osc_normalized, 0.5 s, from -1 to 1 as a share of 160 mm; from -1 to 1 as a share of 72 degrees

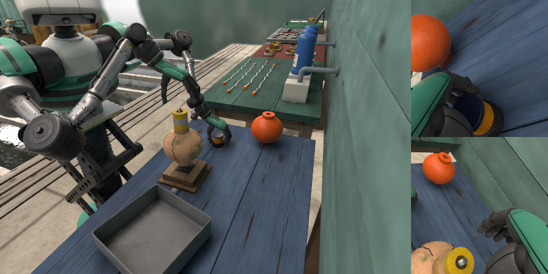R 431 81 1047, 0 0 -100, 82 58 0, 80, tips 15 -1 125, 21 94 125, 4 95 125, -12 95 122, -28 95 107. L 438 332 740, -1 0 -100, -95 -33 0, 55, tips 15 -12 125, 22 -82 126, 4 -81 126, -12 -79 122, -28 -81 109. Base. Camera 868 -473 1335, -45 72 -53, 86 51 -3

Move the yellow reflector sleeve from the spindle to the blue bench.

[-0.015, -0.006, -0.071, 0.000, 0.000, 0.000, -0.53, -0.001, 0.036, 0.001, 0.000, -0.025, 0.000, 0.000, -0.011, 0.000, 0.000, -0.043, 0.000, -0.001, -0.034, 0.013, 0.000, 0.000, 0.000, 0.000, 0.000, 0.000, -0.17, 0.000, 0.000, 0.000, 0.000, 0.000, 0.000, 0.000, 0.000, 0.000, 0.000, 0.000, 0.000, -0.002, -0.012, 0.001, 0.000, 0.000, 0.000]
